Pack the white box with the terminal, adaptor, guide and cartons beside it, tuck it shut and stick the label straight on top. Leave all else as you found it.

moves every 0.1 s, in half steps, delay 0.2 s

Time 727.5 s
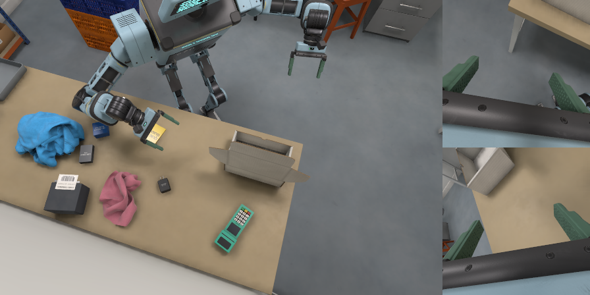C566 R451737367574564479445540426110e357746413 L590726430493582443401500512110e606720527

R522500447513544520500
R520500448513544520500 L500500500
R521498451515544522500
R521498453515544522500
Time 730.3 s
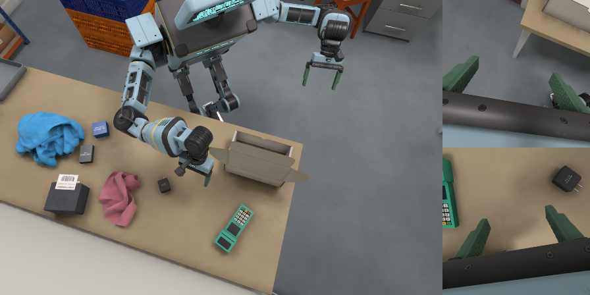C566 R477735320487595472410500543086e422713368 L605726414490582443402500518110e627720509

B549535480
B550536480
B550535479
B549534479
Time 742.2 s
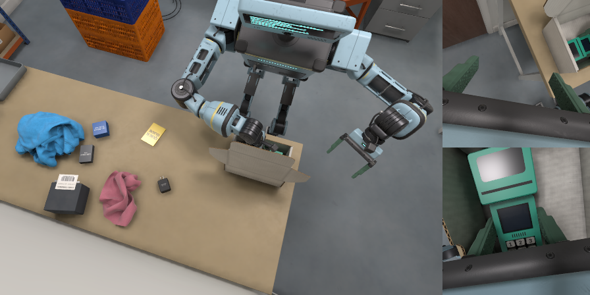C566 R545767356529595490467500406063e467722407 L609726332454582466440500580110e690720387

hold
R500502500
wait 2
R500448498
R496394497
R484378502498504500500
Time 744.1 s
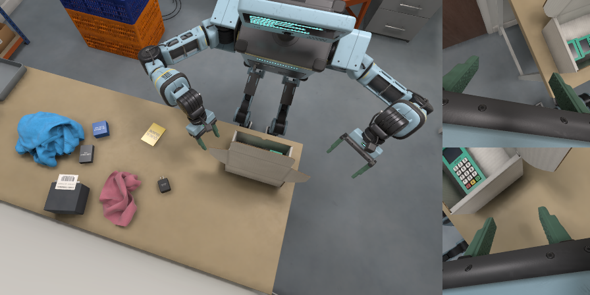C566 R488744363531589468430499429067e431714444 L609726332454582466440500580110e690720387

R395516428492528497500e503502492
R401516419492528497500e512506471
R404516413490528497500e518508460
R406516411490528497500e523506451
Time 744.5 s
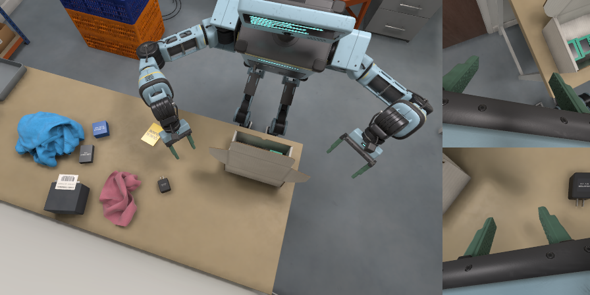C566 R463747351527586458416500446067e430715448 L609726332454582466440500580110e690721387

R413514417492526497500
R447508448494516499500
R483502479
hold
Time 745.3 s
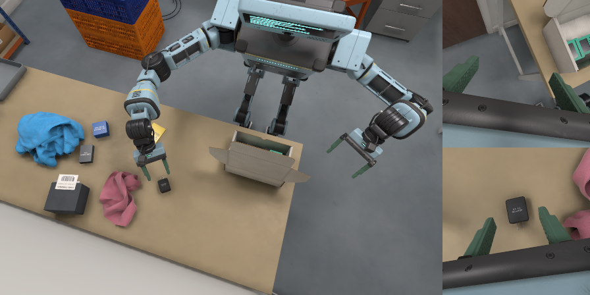C566 R440750330520582446406500466067e436717436 L609726332454582466440500580110e690720387

R502500498
hold
hold
hold
R508536485
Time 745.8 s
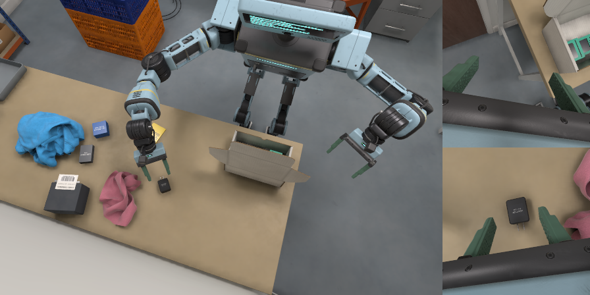C566 R440750330519582446406500466067e436717436 L609726332454582466440500580110e690720387

R515568470
R514572472
R507552481
R504540488
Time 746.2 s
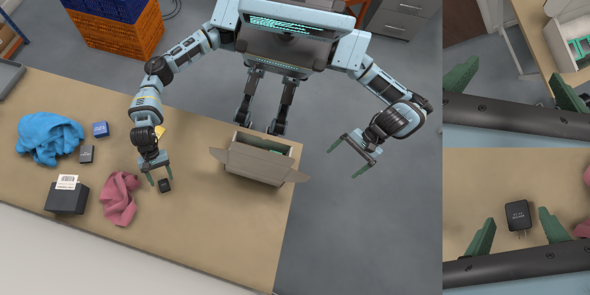C566 R442760326520582446406501466067e438720433 L609726332454582466440500580110e690720387

R503532492500500500460
R503518496500500500460
R502506498500500500460
R500502500500500500460
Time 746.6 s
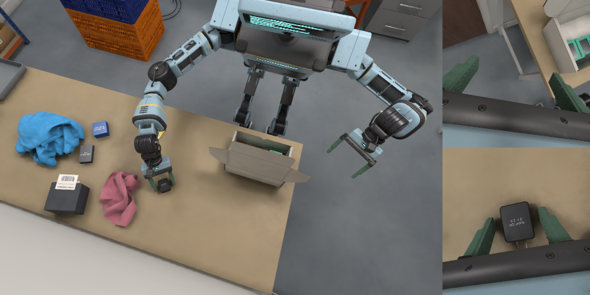C566 R443768324520582446406501466061e442724430 L609726332454582466440500580110e690720387

R502502500500500500460
R502502500500500500490
R500502500500500500490
R500502500500500500490
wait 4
R502460502
R507422507500502500500
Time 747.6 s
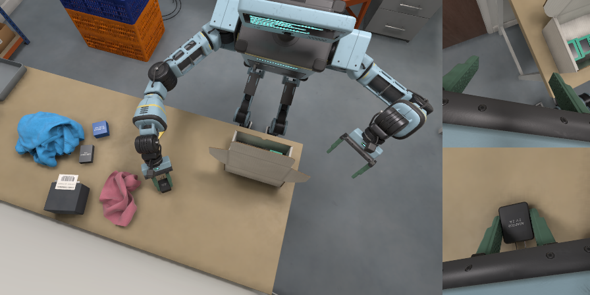C566 R443768323519582446406500466041e442724430 L609726332454582466440500580110e690720387

R528412526500506500500
R554432548500512500500
R569456565500516500500
R578476576502518498500
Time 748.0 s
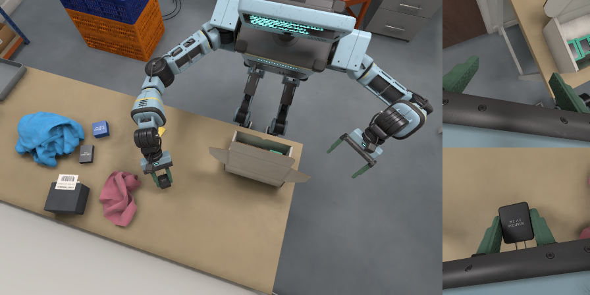C566 R446756326518582446405500469041e438719433 L609726332454582466440500580110e690720387

R585484581502520498500
R587484581500520498500
R589486582500520498500e488488525
R589486580502522498500
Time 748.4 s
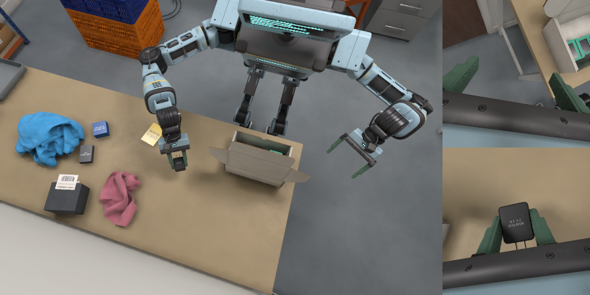C566 R462748342510582444402500482041e431717444 L609726332454582466440500580110e690720387

R597484569502524500500
R606484550502524500500
R613490518502526500500
R613492486502526500500e570496383
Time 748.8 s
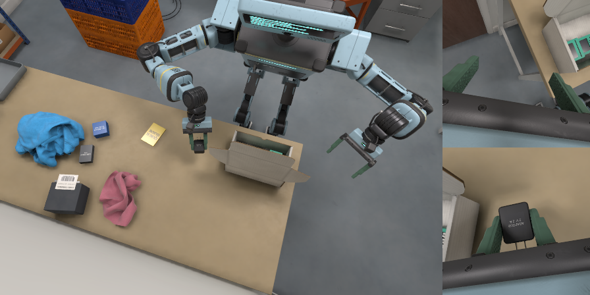C566 R482745359501582442400500499041e430715446 L609726332454582466440500580110e690721387

R611494460500524500500e589492378
R604494440500522500500
R597496433500520500500
R593496433500520500500
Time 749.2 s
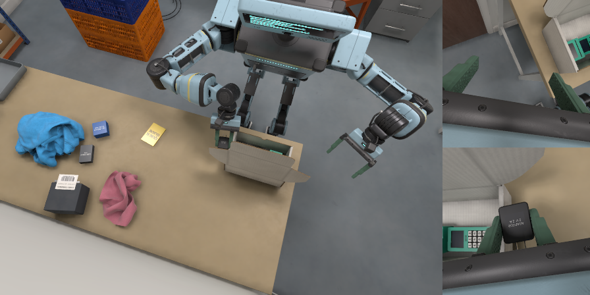C566 R506743358490582444402500518041e445715423 L609726332454582466440500580110e690720387

R561498458498512500500
R522498485498504502500
hold
hold
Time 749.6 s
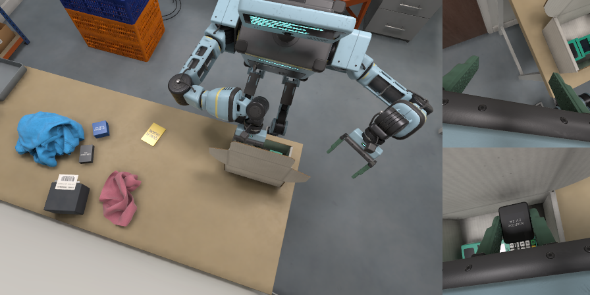C566 R525742345482582446405500531041e466714406 L609726332454582466440500580110e690720387

hold
hold
R505538482500502500500
R507576469500504500500
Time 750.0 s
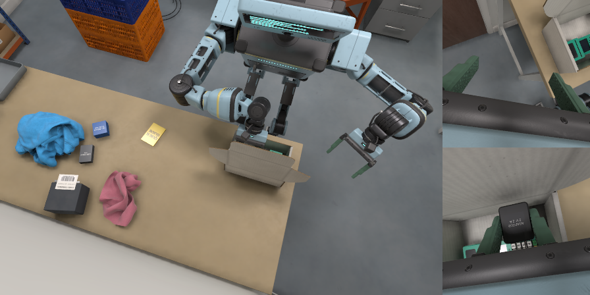C566 R525742345482582446405500532041e466714406 L609726332454582466440500580110e690720387

R505594477500504500500
R503592492e505542507
R500574500e499530508
R500550502500500500510
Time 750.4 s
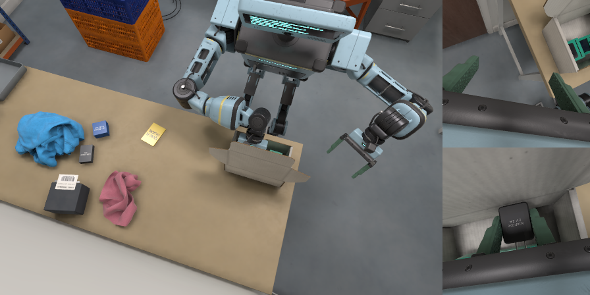C566 R526756340480582446406500534041e469720405 L609726332454582466440500580110e690720387

R500526502500500500508
hold
hold
hold
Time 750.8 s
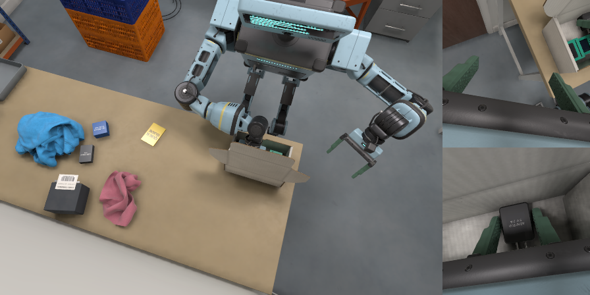C566 R526767340480582446406500534050e469726406 L609726332454582466440500580110e690720387

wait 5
R498448500
R498398500
R493380503
R484388510500502502540
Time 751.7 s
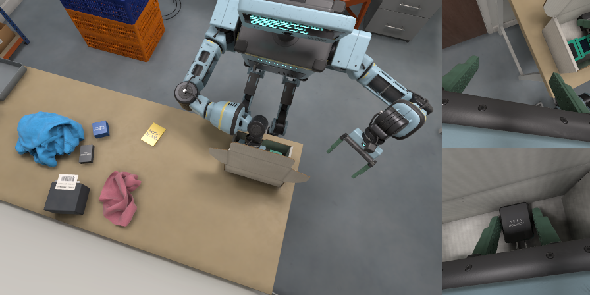C566 R526763340480582446406500534049e469724406 L609726332454582466440500580110e690720387

R455416532497510504540
R425450556493516507540e436450535
R407472569493518509540e422434551
R400482574493518509527e418432565
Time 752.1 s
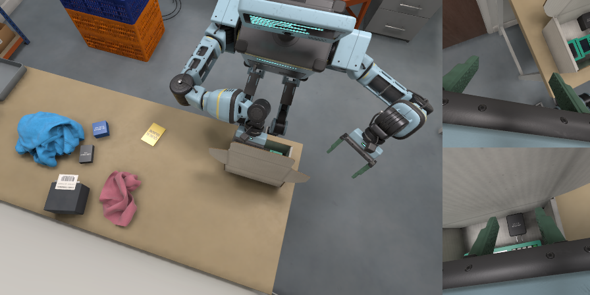C566 R521740344478581446407499537064e465712406 L609726332454582466440500580110e690720387

R399486572493520509500e425446570
R395484566490524511500e435454571
R389478555490526513500e443460573
R382474545488528512500e447476575
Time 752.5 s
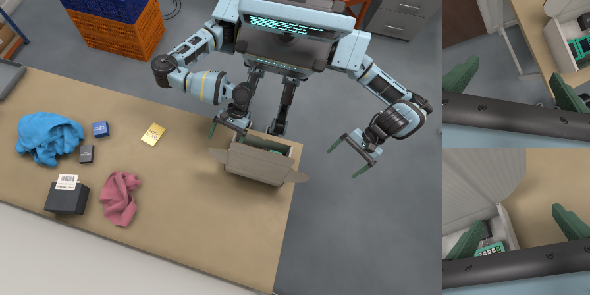C566 R500735359465575444413496549106e448699419 L609726332454582466440500580110e690721387

R382470535488530514500e453486572
R381466527488530514500
R380464517486532516500
R377460512484534516500
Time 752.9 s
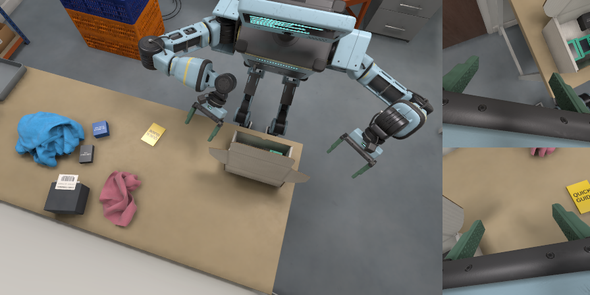C566 R475729369447566446425494566106e436693435 L609726332454582466440500580110e690720387

R381460513486532516500e478494553
R381460513485532518500
R383458511483532518500
R389462512486530516500
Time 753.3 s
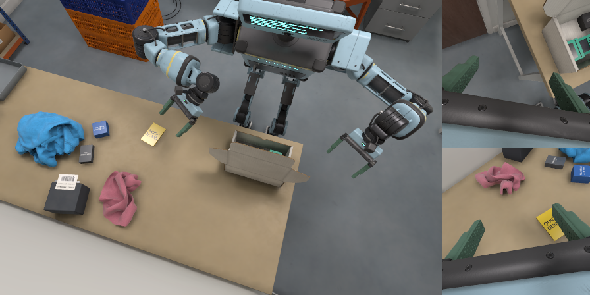C566 R449720373428553455444496583106e430693448 L609726332454582466440500580110e690721387

R432476508491518509500
R479492503
hold
hold
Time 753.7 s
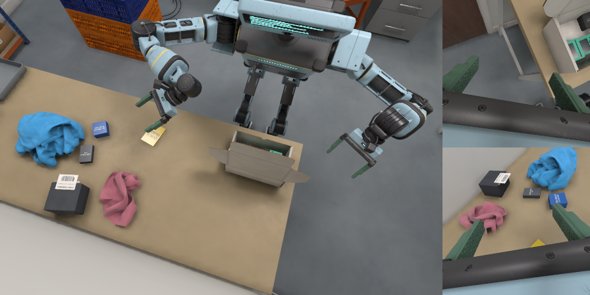C566 R427713375416542466462500593106e427694455 L609726332454582466440500580110e690720387

hold
hold
R502500498
hold
hold
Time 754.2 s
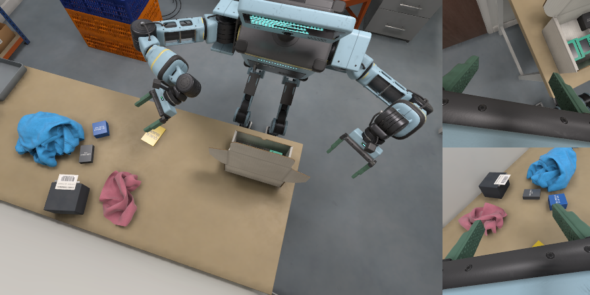C566 R427713375415541466463500593106e427694455 L609726332454582466440500580110e690720387

hold
R456530512503504490484
R411558525507506479500e485520560
R394568533508506473500e483522572
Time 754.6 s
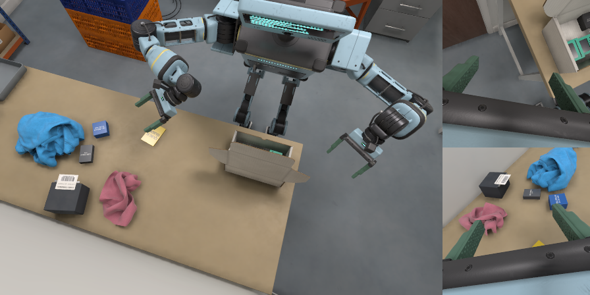C566 R426713375416542466462500593106e427694455 L609726332454582466440500580110e690720387

R396564533508506473500e491520563
R398564532508506475500e493518549
R398566532508506475500e496516540
R400564532508506473500
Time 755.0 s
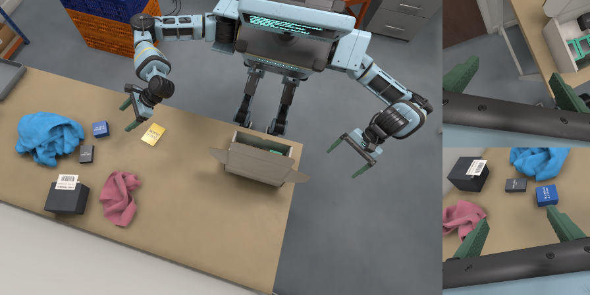C566 R403728382424560474468501595090e424698469 L609726332454582466440500580110e690720387

R398564534508508473500
R398564532510506475500
R407560529507506477500
R443536518504504486500
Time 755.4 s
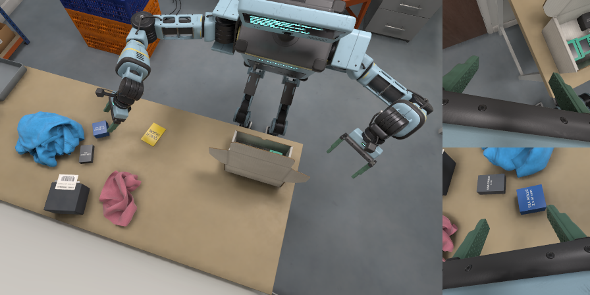C566 R381742388437575482473500596090e424702475 L609726332454582466440500580110e690720387

hold
hold
hold
R484540496
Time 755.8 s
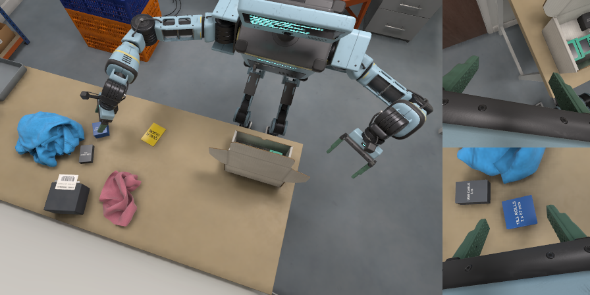C566 R370749392443581485475500597090e424703473 L609726332454582466440500580110e690720387

R473576492
R475574492e501510476
R484554496500498500500e501506482
R490538497
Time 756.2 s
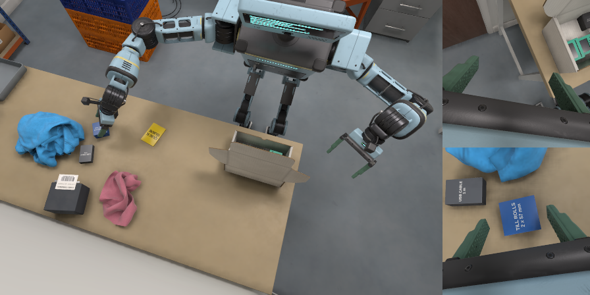C566 R367759390443581486475499597090e424705471 L609726332454582466440500580110e690720387

R492536499500500500460
R494520499500500500460
R498506500500500500460
R500500500498500500460
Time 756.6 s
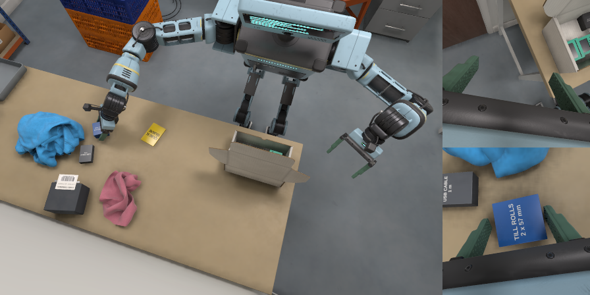C566 R364767390443581485474499597075e424707468 L609726332454582466440500580110e690720387

R500500500500500500490
R500500500500500500490
R500500500500500500490
hold
hold
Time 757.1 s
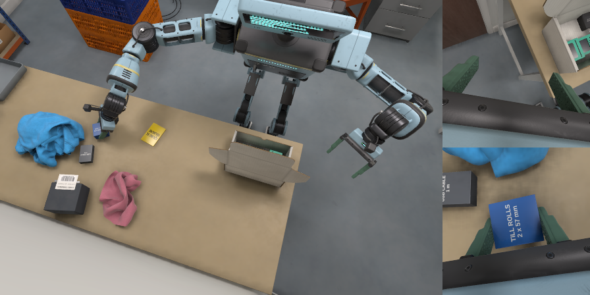C566 R364768390443581485474500597063e424708467 L609726332454582466440500580110e690720387

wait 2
R502458498
R511418496500498500500
R544416490500494500500
R577440483500488500500
R600464476500484500500
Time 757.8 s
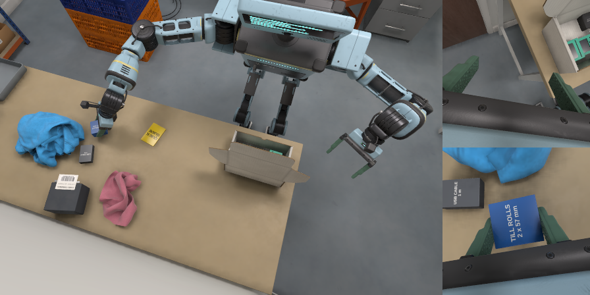C566 R365759389443581485474500596063e424705469 L609726332454582466440500580110e690720387

R615484472500484498500
R621492471500482498500e500494500
R623494472502480498500e499488490
R621494471502482498500
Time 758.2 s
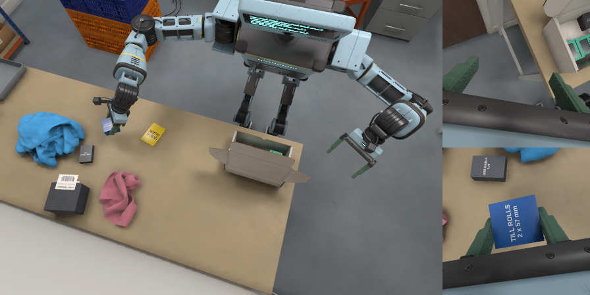C566 R386749385445581478464500593063e424703473 L609726332454582466440500580110e690721387

R623494472500482498500
R623494472500482500500
R621494473500482500500
R623494472500480498500e510488447
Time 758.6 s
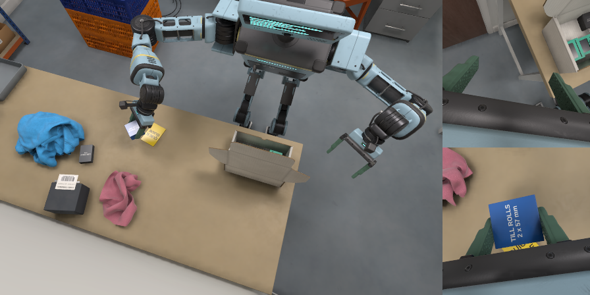C566 R413748379449581471450500587063e424702469 L609726332454582466440500580110e690721387

R623494472500480498500e513484441
R623492472500482498500e515486436
R621494473500482500500e523490427
R621492473500482500500e527490423
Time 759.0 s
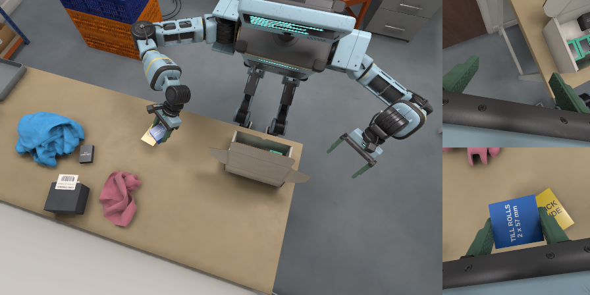C566 R440746373453581464439500579063e426700459 L609726332454582466440500580110e690721387

R621492473500482498500e534490420
R622492469500482498500e543488415
R620492467500482500500e551490412
R621494463500480500500e559490414
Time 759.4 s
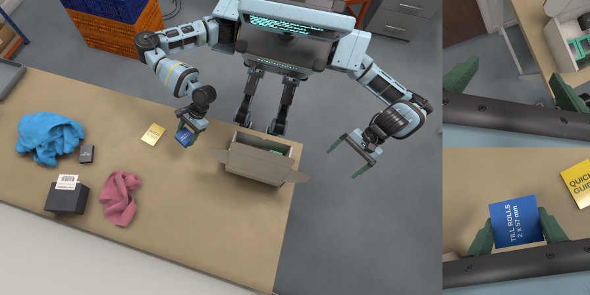C566 R467744367459581458428500570063e432697442 L609726332454582466440500580110e690720387

R617496462500480500500e566488419
R615496458500482500500
R618498457500482498500
R618498453500480498500
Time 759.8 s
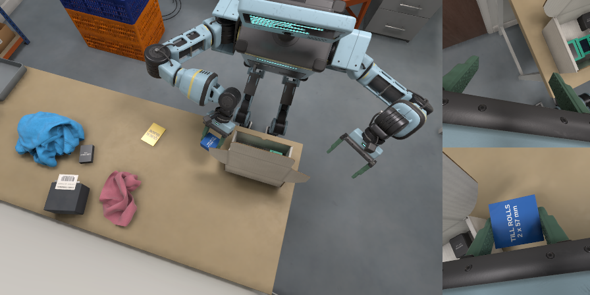C566 R493743359465581453419499559063e445695423 L609726332454582466440500580110e690720387

R614496452498480500500e581496441
R614496452498482500500e591494445
R614494454498482500500e588498454
R616494452498480500500e595496459
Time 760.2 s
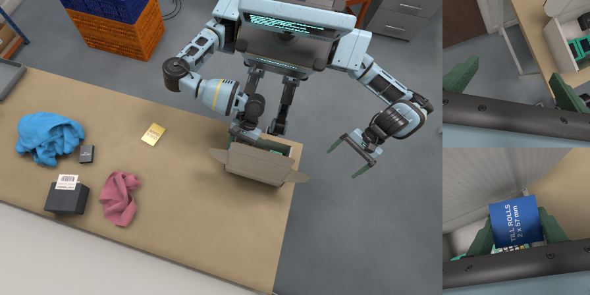C566 R519743349473581449412500547063e464695407 L609726332454582466440500580110e690720387

R608496455498482500500
R567498471
R520498491498496498500
hold
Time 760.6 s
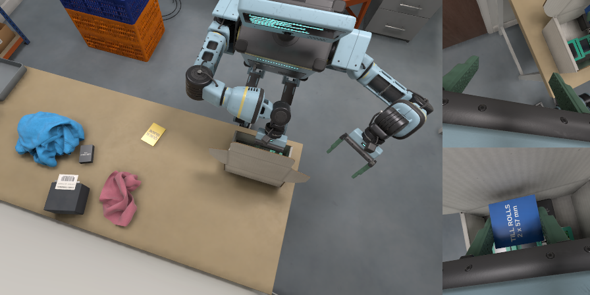C566 R544742339479581445406499534063e485694398 L609726332454582466440500580110e690720387

R496500499500500500500
hold
R500500500
hold
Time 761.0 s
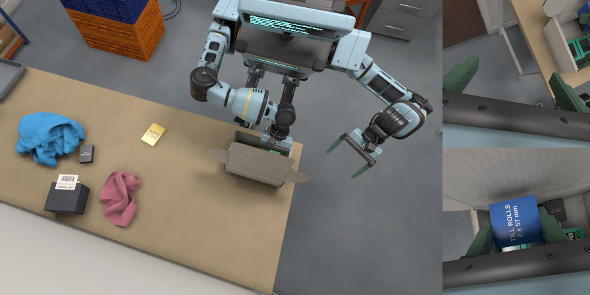C566 R547742338481581445406500533063e486695398 L609726332454582466440500580110e690720387

hold
R498498500
R498498502
hold
